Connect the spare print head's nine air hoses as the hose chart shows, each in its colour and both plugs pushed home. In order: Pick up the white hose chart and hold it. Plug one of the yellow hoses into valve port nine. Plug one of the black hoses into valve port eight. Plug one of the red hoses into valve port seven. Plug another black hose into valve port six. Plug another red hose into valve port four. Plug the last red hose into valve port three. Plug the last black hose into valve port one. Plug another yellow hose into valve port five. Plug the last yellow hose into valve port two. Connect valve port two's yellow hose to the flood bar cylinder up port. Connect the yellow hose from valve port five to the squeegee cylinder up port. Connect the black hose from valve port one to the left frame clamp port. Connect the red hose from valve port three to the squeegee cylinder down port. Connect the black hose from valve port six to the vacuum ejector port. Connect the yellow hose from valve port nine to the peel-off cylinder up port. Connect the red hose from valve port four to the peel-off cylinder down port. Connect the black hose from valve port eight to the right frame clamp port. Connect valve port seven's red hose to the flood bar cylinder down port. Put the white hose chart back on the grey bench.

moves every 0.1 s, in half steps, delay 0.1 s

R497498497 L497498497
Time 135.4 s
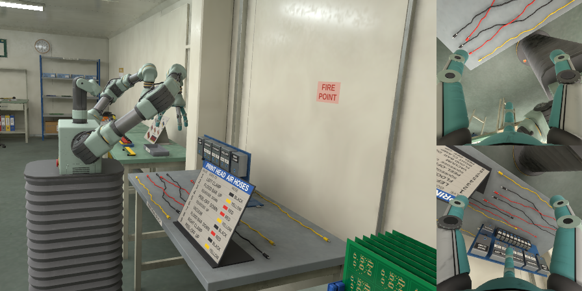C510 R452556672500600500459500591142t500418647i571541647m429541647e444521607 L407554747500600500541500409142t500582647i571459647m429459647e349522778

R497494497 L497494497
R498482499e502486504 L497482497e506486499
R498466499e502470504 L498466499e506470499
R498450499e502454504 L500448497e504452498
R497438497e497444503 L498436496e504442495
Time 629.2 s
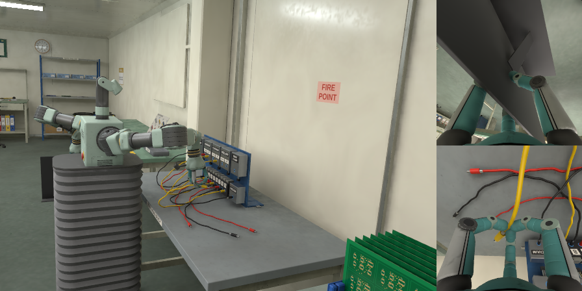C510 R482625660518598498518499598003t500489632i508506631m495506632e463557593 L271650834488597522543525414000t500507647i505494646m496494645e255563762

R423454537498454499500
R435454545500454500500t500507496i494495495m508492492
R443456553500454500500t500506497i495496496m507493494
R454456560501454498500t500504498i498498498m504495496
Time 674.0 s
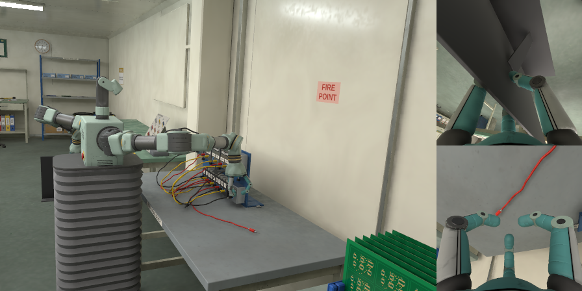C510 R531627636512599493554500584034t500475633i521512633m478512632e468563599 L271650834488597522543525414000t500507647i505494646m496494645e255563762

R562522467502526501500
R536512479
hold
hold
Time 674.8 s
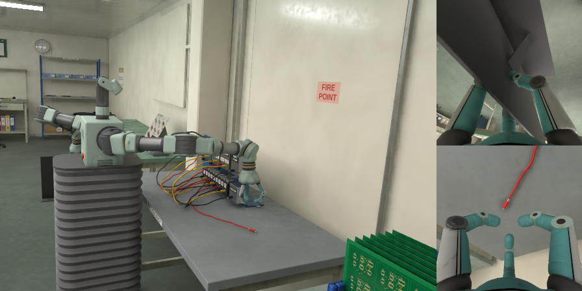C510 R543632630509599492568500574034t500475633i521512633m478512632e473567608 L271650834488597522543525414000t500507647i505494646m496494645e255563762

hold
R501498498
hold
hold
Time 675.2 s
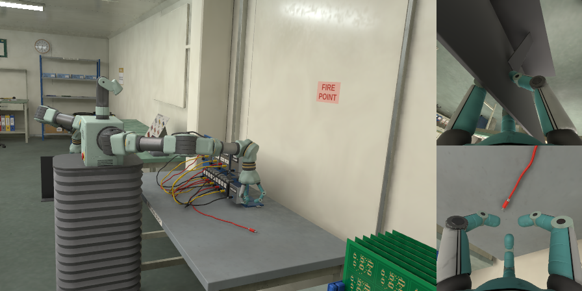C510 R544632630509599492568500574034t500475633i521512633m478512632e473567608 L271650834488597522543525414000t500507647i505494646m496494645e255563762

hold
R499520497
R499542497
R500574500e505530509
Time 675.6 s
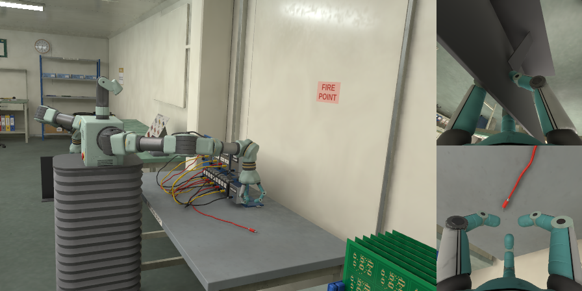C510 R544633630509599492567500574034t500475633i521512633m478512632e473569609 L271650834488597522543525414000t500507647i505494646m496494645e255563762

R501594503
R499608502
R499610502
R499594497
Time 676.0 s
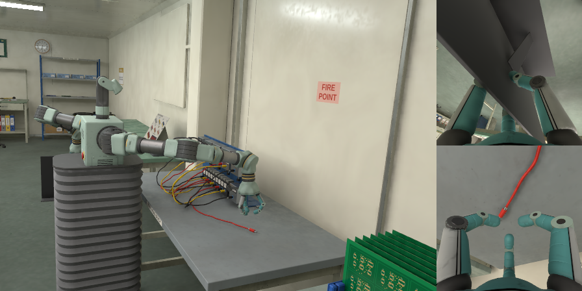C510 R544647631509599492568500574034t500475633i521512633m478512632e474574611 L271650834488597522543525414000t500507647i505494646m496494645e255563762

R499574497
R499554497
R499538497
R500522496
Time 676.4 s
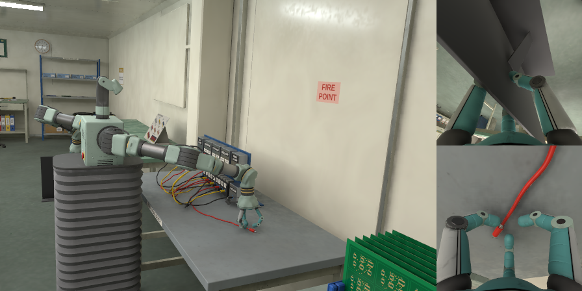C510 R544661631509599492568500574034t500475633i521512633m478512632e475582613 L271650834488597522543525414000t500507647i505494646m496494645e255563762

hold
R499512493t500505500i498499502m503498500
Rt500505500m504498500
Rt500505500i498499502m504498500
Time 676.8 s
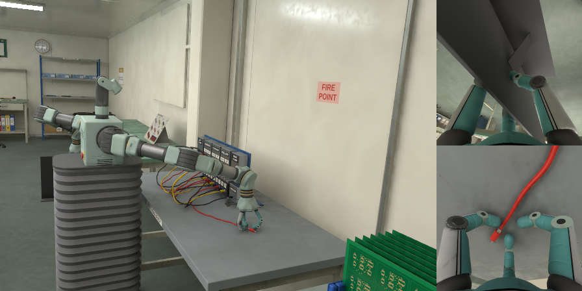C510 R544663632510599493567499574031t500476632i520512630m479512632e475584614 L271650834488597522544525414000t500507647i505494646m496494645e255563762

Ri498499502m504498500
Rt500502501m504498500
Rt500502501i499499503m504498500
Rt500502501i499499503m504498500
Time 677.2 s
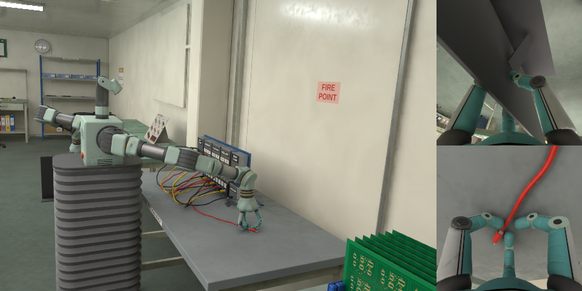C510 R544663632509599493567499574021t500482631i516509630m484509632e475584614 L271650834488597522543525414000t500507647i505494646m496494645e255563762

Rt500503501i499499503m504498500
Rt500503501i498499502m504497500
Rt500503501i498499502m504497500
Rt500503501i498499502m504497500
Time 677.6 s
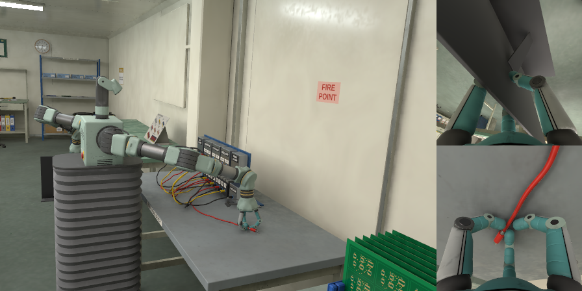C510 R544663631509599492567499574013t500485632i513508630m488507633e475584614 L271650834488597522543525414000t500507647i505494646m496494645e255563762

Rt500503501i498499502m504497500
Rt500503501i498498502m504497500
Rt500499501m505497500
Ri497498501m505497499
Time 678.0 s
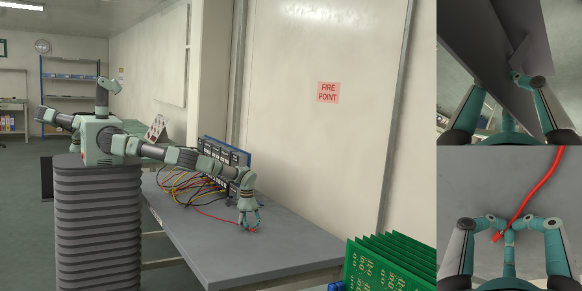C510 R544663631510599492567499574009t500487632i511507631m491506633e475584614 L271650834488597522544525414000t500507647i505494646m496494645e255563762

Ri501500501m506497499
Ri500500501m502499499
Rt500504498i497498498m505497496
Rt500507496i493496495m509495493
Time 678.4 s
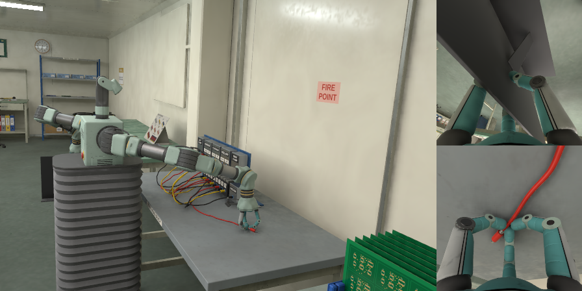C510 R544663631510599492567499574007t500486632i511506631m493505633e475584614 L271650834488597522543525414000t500507647i505494646m496494645e255563762

Rt500509495i490495494m511493491
hold
Ri492495495
R500506496t500507497
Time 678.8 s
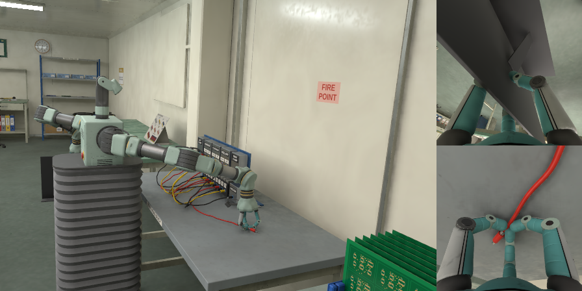C510 R544663631510599492567499574003t500488631i508506630m495504631e475584614 L271650834488597522543525414000t500507647i505494646m496494645e255563762

R500498496
R500490496
R499480497
R496468498t500506497i494496496m508494494
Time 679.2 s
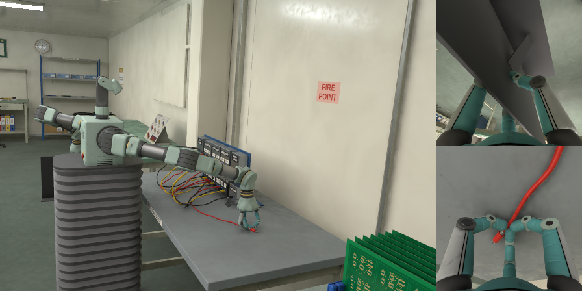C510 R544663631509599492567500574003t500488632i508506630m495505632e475584614 L271650834488597522543525414000t500507647i505494646m496494645e255563762

R494458499t500504498i497497498m505495496
R493450501t500503499i498498499m504496497
R491444505
R490444507t500504498e498462490 Le502496501
